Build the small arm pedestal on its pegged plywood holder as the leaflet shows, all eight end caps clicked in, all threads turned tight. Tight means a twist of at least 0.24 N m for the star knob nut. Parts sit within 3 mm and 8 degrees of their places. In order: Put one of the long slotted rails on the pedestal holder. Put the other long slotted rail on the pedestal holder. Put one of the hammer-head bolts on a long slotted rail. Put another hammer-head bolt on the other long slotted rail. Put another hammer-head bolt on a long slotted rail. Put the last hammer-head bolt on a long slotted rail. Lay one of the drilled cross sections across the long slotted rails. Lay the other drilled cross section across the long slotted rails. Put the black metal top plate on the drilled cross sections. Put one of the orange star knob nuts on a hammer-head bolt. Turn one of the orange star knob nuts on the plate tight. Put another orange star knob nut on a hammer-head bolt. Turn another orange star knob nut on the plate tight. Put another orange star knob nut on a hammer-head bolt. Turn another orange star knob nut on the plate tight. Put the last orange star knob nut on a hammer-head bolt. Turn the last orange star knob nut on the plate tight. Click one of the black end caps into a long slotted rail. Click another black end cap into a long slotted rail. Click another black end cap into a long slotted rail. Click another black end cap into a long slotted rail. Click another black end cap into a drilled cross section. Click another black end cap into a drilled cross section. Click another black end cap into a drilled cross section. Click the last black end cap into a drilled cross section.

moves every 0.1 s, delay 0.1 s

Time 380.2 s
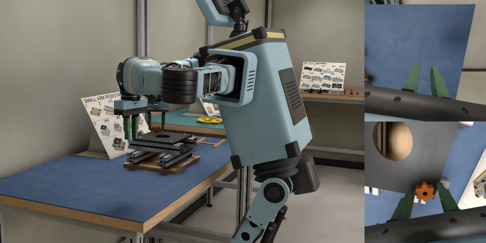C510 R473597752499600499403499477046e527524805 L459579624500600500438500421022e499527558

R500500500500443499500
R500500500500443500500e500499500
R500500500500443500500
R500500500500443500500
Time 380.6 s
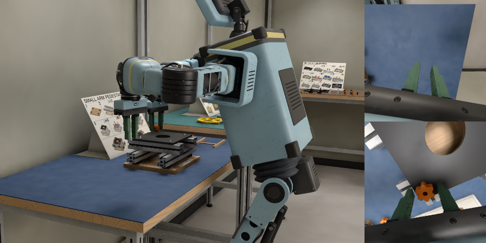C510 R473597752500600499456499410046e527524805 L459579624500600500438500421022e499528558

R500500500500443500500
R500500500500446500460e500499500
R500500500500467500460
R500500500500489500460
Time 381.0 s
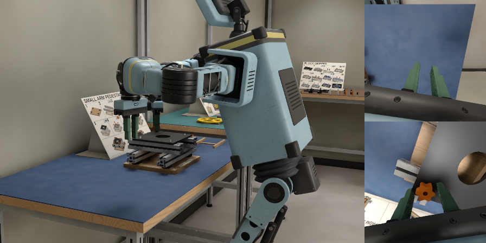C510 R473597752500600499533499406033e527524805 L459579624500600500438500421022e499528558

hold
R500500500500504500500
R500500500500524500500
R500500500500546500500
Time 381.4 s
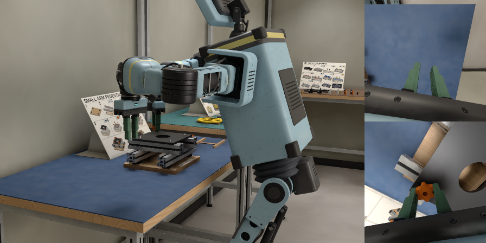C510 R473597752500600499522499402030e527524805 L459578624500600500438500421022e499528558

R500500500500555500500e500498500
R500500500500557500500
R500500500500558500500
R500500500500557500500
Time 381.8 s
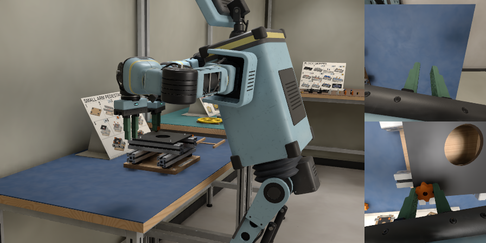C510 R473597752500600499450499413030e527524805 L459579624500600500438500421022e499528558

R500500500500557500500e500497500
R500500500500557500500
R500500500500558500500
R500500500500557501500
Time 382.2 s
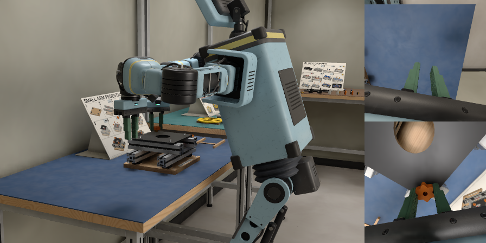C510 R473597752500600499400500494030e527524805 L459579624500600500438500421022e499528558

R500500500500557501500e500497499
R499500500500557500500
R499500500500557500500
R499501500501557500500
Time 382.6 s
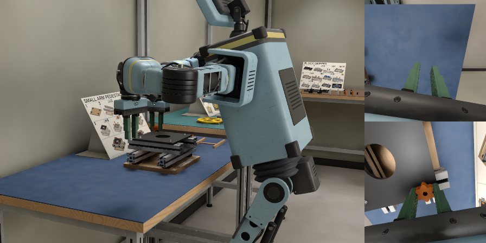C510 R473597752500600499424501565030e527523805 L459578624500600500438500421022e499527558

R500500500501557500500e499497499
R500500501500558501500
R500500501500558501500
R500500501500557500500
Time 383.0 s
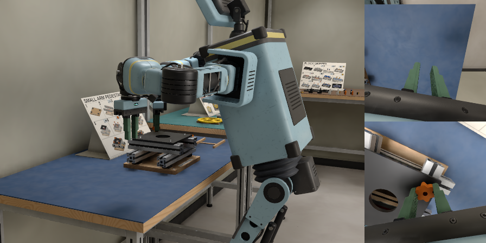C510 R473597752500600499500501600030e527523805 L459579624500600500438500421022e499527558

R499500500501557500500e498496498
R499500500501557500500
R500500500501557500500
R500500501500557500500
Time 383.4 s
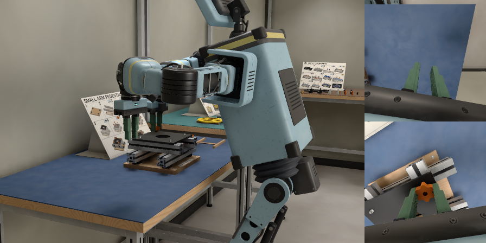C510 R473597752500600500577500564030e527522804 L459579624500600500438500421022e499528558

R500500501500558500500e500496499
R500500500500554500500
R500500500500533500500
hold
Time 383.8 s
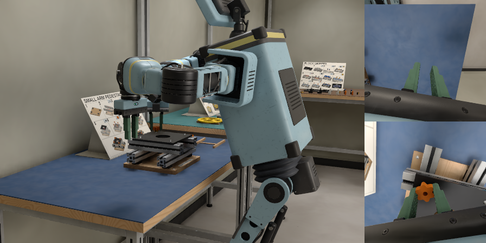C510 R473597752500600499599500487030e527521804 L459579624500600500438500421022e499527558

hold
hold
R500500500500500500516
hold
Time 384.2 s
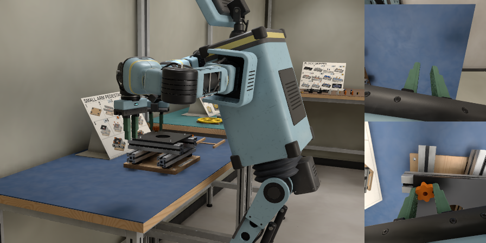C510 R473597752500600499599500486030e527521804 L459579624500600500438500421022e499527558

hold
hold
R500500500500487500500
R500500500500464500500
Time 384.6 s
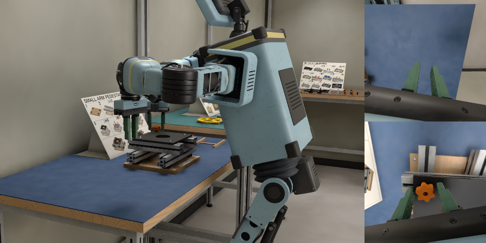C510 R473597752500600499600500494046e527521804 L459579624500600500438500421022e499527558

R500500500500448500500
R500500500500443500500e500500500
R500501500500443500500
R500500500500443500500
